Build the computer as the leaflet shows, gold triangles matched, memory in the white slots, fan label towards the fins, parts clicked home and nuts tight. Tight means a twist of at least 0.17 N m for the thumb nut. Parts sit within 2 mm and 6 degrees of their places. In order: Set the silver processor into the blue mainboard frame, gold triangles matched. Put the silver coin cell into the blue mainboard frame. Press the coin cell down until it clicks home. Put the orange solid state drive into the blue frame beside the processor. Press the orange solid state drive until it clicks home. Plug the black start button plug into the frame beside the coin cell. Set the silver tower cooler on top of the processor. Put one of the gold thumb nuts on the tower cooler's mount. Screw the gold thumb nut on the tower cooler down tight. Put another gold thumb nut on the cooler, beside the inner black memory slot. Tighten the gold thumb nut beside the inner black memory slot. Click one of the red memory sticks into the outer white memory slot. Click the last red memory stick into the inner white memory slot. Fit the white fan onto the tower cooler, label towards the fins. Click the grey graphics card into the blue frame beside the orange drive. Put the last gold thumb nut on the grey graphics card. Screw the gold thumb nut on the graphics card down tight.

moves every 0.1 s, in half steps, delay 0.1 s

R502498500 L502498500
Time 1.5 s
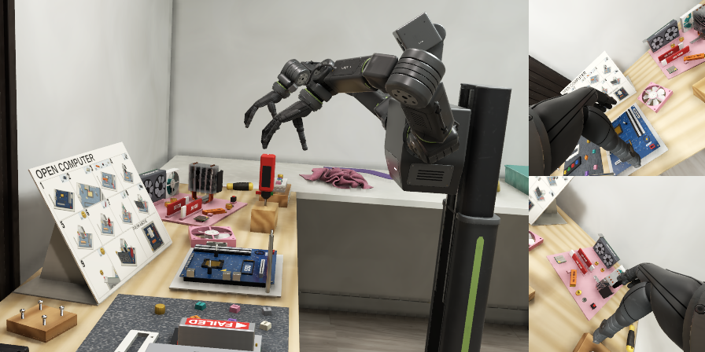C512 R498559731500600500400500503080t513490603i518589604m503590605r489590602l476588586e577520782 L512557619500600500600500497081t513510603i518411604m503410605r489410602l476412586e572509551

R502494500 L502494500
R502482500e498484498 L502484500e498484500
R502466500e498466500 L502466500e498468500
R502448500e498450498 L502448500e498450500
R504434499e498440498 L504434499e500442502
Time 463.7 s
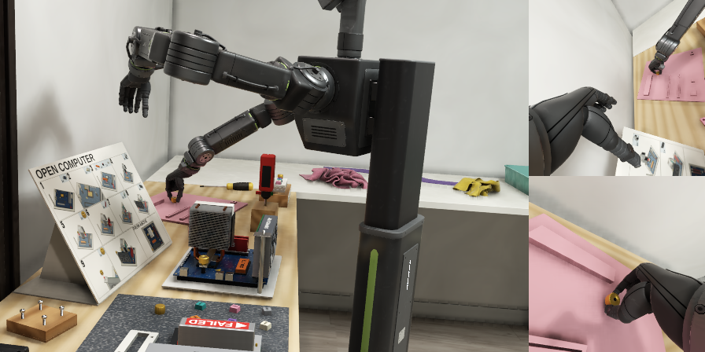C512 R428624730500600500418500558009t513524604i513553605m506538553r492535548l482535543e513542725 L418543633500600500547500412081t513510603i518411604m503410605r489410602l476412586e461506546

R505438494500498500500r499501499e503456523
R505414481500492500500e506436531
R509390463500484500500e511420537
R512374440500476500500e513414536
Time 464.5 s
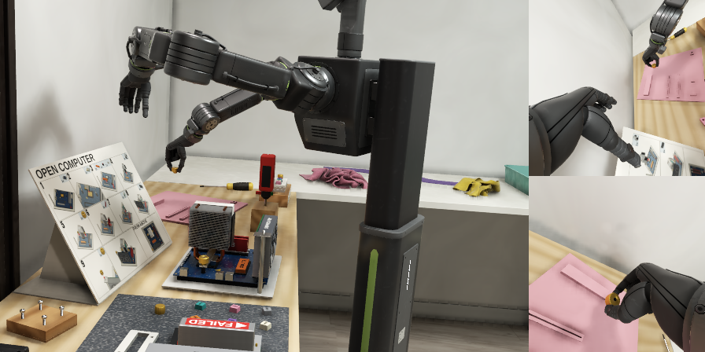C512 R430594716499600500409499542009t513524604i513553605m506538553r491536547l482535543e516522735 L418543633500600500547500412081t513510603i518411604m503410605r489410602l476412586e461506546

R519396381499460498500
R518408387500460500500e492444483
R516422396500462500500e490454480
R514444421500468500500e491464482
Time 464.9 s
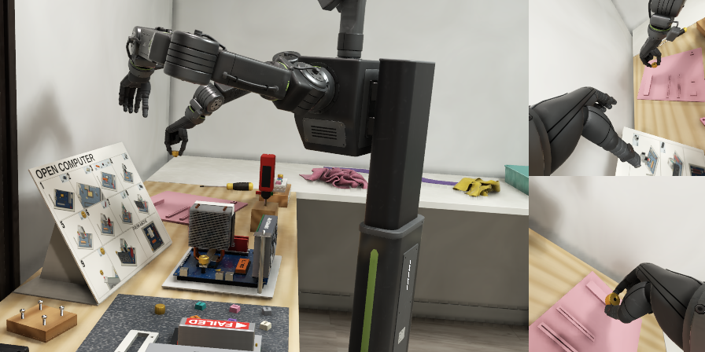C512 R432578698500600500402500522009t513524604i513553605m506538553r491536547l482535543e516512734 L418543633500600500547500412081t513510603i518411604m503410605r489410602l476412586e461506546

R510468451e493482488
hold
R505494494499496498500
hold
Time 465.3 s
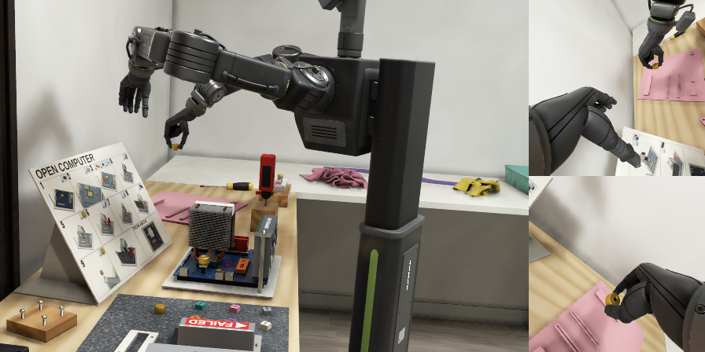C512 R433573690500600500401500511009t513524604i513553605m506538553r491536547l482535543e515507732 L418543633500600500547500412081t513510603i518411604m503410605r489410602l476412586e461506546

hold
hold
B498500503
R503498500 B492502510
B484503522
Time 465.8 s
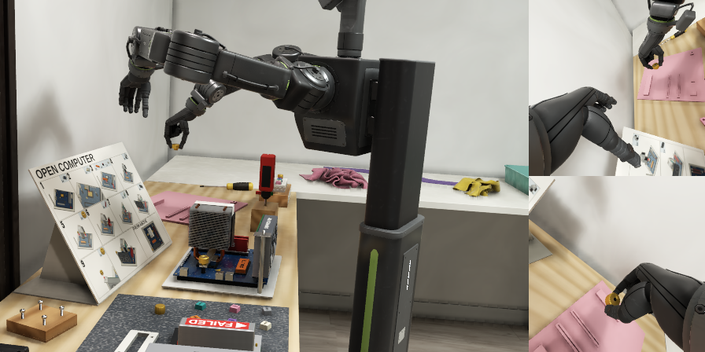C512 R434573690500600500401500510009t513524604i513553605m506538553r491536547l482535543e515507732 L418543633500600500547500412081t513510603i518411604m503410605r489410602l476412586e462506546

B475505534
B467506546
B459507556
B453507565
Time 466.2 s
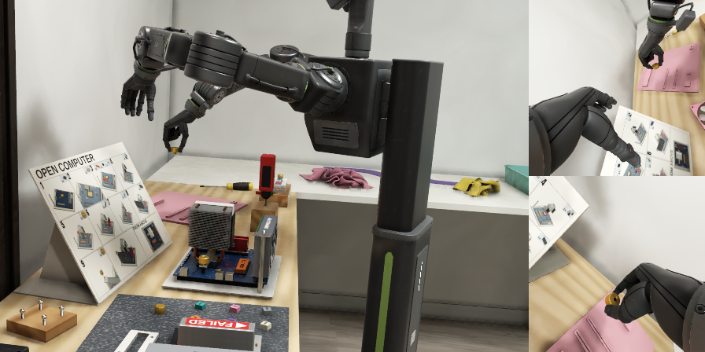C512 R436573672500600500400500501009t513524604i513553605m506538553r491536547l482535543e513506721 L425543614500600500555500416081t513510603i518411604m503410605r489410602l476412586e477506530

B448508571
B445509576
B442509580
B440508582
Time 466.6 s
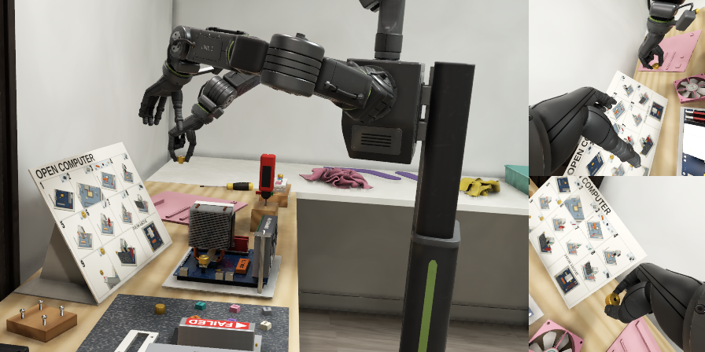C512 R447573632500600500402500481009t513524604i513553605m506538553r491536547l482535543e513507696 L448543574500600500570500429081t513510603i518411604m503410605r489410602l476412586e515506502

B440508582
B442508580
B446508575
B450508569
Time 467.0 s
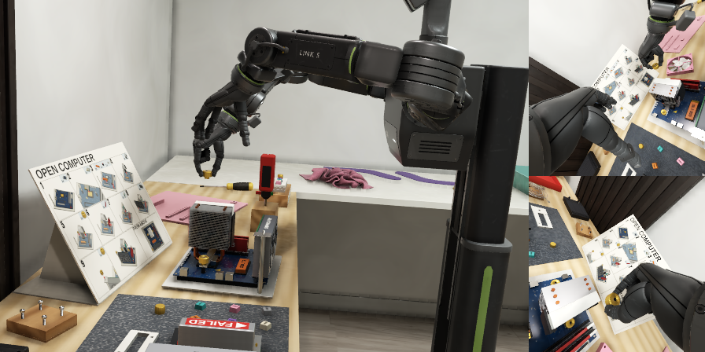C512 R470573590500600501409500459009t513524604i513553605m506538553r491536547l482535543e518507668 L484543533500600501585501447081t513510603i518411604m503410605r489410602l476412586e566506480

B455507562
B462507553
B469506543
B477504532
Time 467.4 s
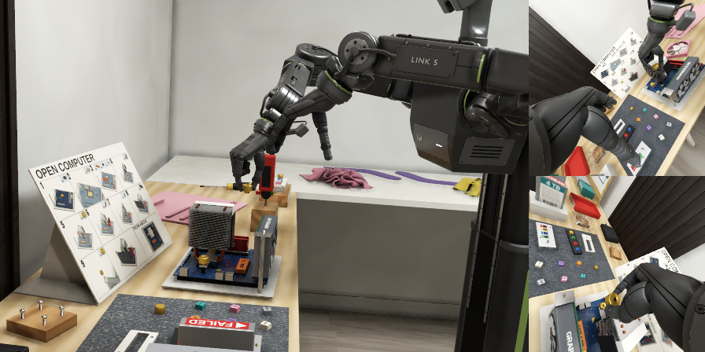C512 R493573562500600501418500443009t513524604i513553605m506538553r491536547l482535543e527507647 L518543509500600500593501464081t513510603i518411604m503410605r489410602l476412586e608505471

B486502520
hold
hold
hold
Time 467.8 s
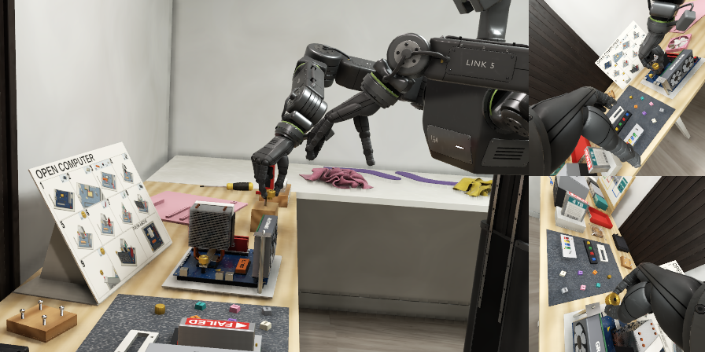C512 R503573553500600500422500438009t513524604i513553605m506538553r491536547l482535543e531507640 L532543502499600500595501470081t513510603i518411604m503410605r489410602l476412586e623505470

hold
hold
hold
hold
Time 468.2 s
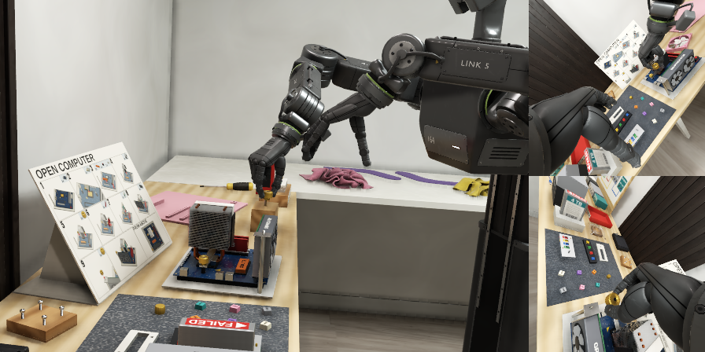C512 R502573553500600500422500438009t513524604i513553605m506538553r491536547l482535543e531507640 L530543502500600500595500470081t513510603i518411604m503410605r489410602l476412586e623506470

Rt502516495i502487496
hold
hold
hold
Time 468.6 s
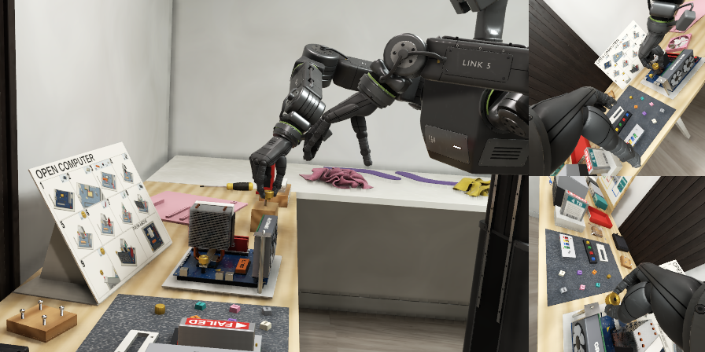C512 R502573553500600500422500438008t513524604i513553605m506538553r491536547l482535543e531507640 L530543502500600500595500470081t513510603i518411604m503410605r489410602l476412586e623506470

R502500502
R497514506
R493528507
R495540507498502500500
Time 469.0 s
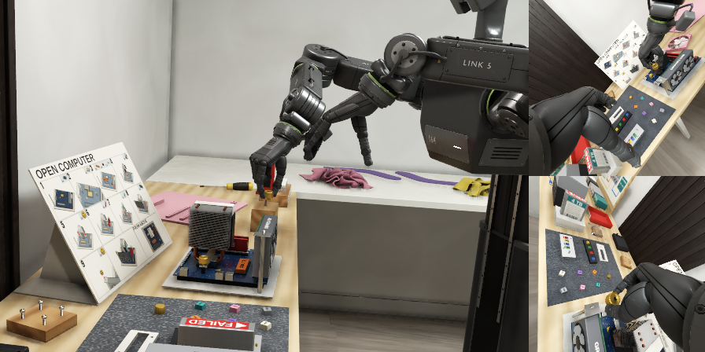C512 R502573553500600500422500438008t513525604i513553605m506538553r491536547l482535543e531507640 L531543502500600500595500470081t513510603i518411604m503410605r489410602l476412586e623506470

R497540506
R500530504
R502516502
hold
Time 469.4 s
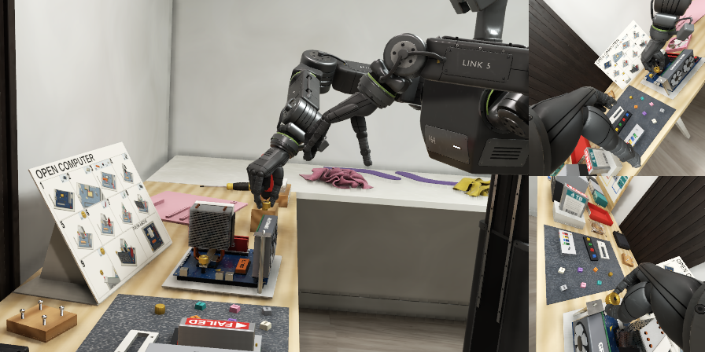C512 R501579554500600500421500439008t513525604i513553605m506538553r491536547l482535543e530511640 L530543502500600500595500470081t513510603i518411604m503410605r489410602l476412586e623506470

hold
hold
R502504496500498502500
R505512493502498502500
R505518493
